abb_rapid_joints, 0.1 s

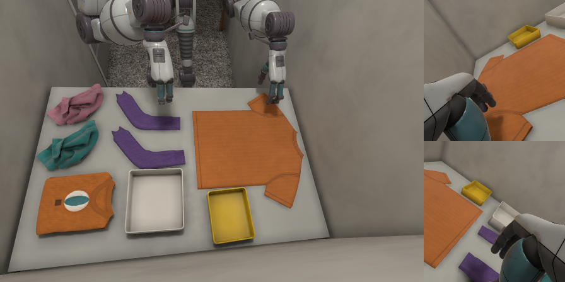R joints 25 14 -33 131 -2 -104 34, 520 -36 162, -1 -1 -100, 100 0 -1, 56, tips 21 20 153, 30 96 155, 6 96 154. L joints -1 14 18 130 18 -80 3, 483 374 83, 7 -1 -100, -99 -13 -6, 87, tips 22 -4 154, 30 -111 155, 6 -112 154. Torso joints 548. Base. Camera 1022 -30 822, -40 18 -90, 14 98 13
T_ROB_R: MoveAbsJ [25.3,13.6,-32.5,130.7,-1.8,-104.4,34.2], vmax, fine, tool0;
T_ROB_R: g_MoveTo 55.6;
T_ROB_R: Set_thumb [21.0,20.2,153.1];
T_ROB_R: Set_index [29.6,96.2,154.7];
T_ROB_R: Set_middle [6.0,96.2,154.3];
T_ROB_L: MoveAbsJ [-0.8,14.0,17.5,130.0,18.3,-79.7,3.2], vmax, fine, tool0;
T_ROB_L: g_MoveTo 86.9;
T_ROB_L: Set_thumb [21.6,-4.4,153.6];
T_ROB_L: Set_index [29.7,-111.5,154.7];
T_ROB_L: Set_middle [6.0,-111.9,154.4];
Set_torso [547.6];
Set_base [0.0,0.0,0.0];

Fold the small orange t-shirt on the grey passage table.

T_ROB_R: MoveAbsJ [25.5,13.6,-32.6,130.8,-1.9,-104.5,34.2], vmax, fine, tool0;
T_ROB_R: Set_thumb [20.8,19.4,153.2];
T_ROB_R: Set_index [29.6,96.0,154.3];
T_ROB_R: Set_middle [6.0,96.2,154.2];
T_ROB_L: MoveAbsJ [-2.1,13.7,19.1,130.2,18.4,-78.8,2.1], vmax, fine, tool0;
T_ROB_L: g_MoveTo 87.0;
T_ROB_L: Set_thumb [21.3,-3.8,153.5];
T_ROB_L: Set_index [29.7,-111.3,154.9];
T_ROB_L: Set_middle [5.9,-111.8,154.4];
